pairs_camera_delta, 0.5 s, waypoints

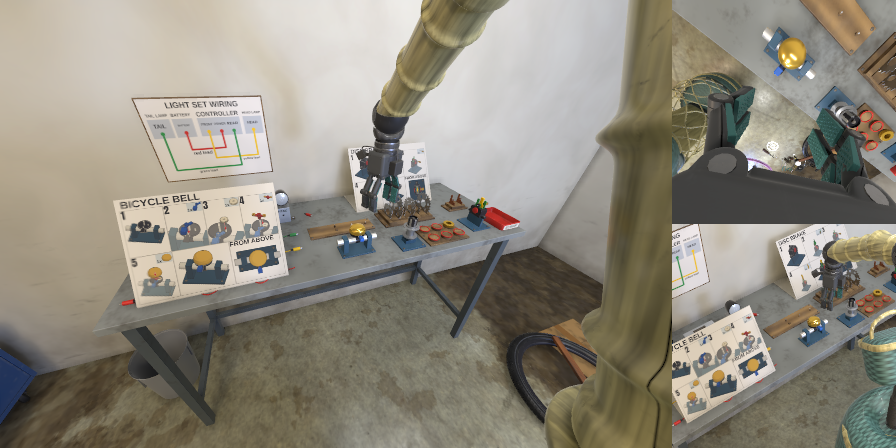R 130 -69 666, 0 83 55, 77 -35 53, 80. Camera 541, 0 -84 -55

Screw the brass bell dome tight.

done
